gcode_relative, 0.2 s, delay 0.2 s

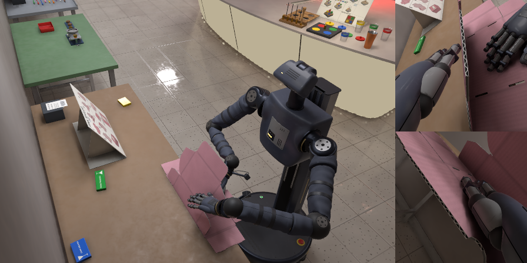R 455 10 747, 46 15 -88, 73 50 46, 28, tips 55 104 73, 27 143 97, 5 152 104, -19 142 101, -41 124 83. L 564 152 893, 3 -10 -99, -22 97 -10, 29, tips 56 -105 72, 27 -144 96, 4 -154 102, -18 -145 97, -39 -121 88. Base. Camera 1040 852 2045, -38 -67 -64, -88 48 3

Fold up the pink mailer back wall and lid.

T1 G91 G1 X0.0 Y0.0 Z0.0 A0.0 B0.0 C0.0 S11.3
T1 M100 (index) -0.2 1.1 0.2
T1 M100 (ring) 1.3 -1.4 1.3
T2 G91 G1 X-19.5 Y0.3 Z-8.9 A2.2 B0.2 C0.3 S30.8
T2 M100 (thumb) 0.2 1.5 2.0
